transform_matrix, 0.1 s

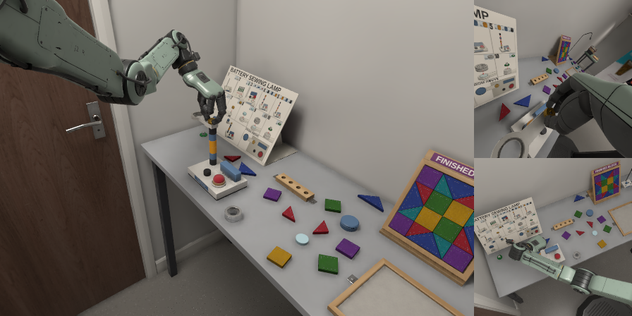R 725 107 223, 0 -3 -100, -1 -100 3, 17, tips 20 37 148, 31 73 150, 8 74 150, -14 52 67. Base. Camera -82 -475 704, 72 43 -54, 52 -85 2
matrix: 1.000 -0.006 0.002 0.725 -0.006 -1.000 -0.029 0.107 0.002 0.029 -1.000 0.223; gripper: 0.017; thumb: 0.020 0.037 0.148; index: 0.031 0.073 0.150; middle: 0.008 0.074 0.150; ring: -0.014 0.052 0.067
base: 0.000 0.000 0.000

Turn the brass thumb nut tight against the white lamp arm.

matrix: 1.000 -0.004 0.001 0.725 -0.004 -1.000 -0.028 0.107 0.001 0.028 -1.000 0.223; gripper: 0.002; thumb: 0.020 0.049 0.145; index: 0.029 0.066 0.148; middle: 0.008 0.069 0.148
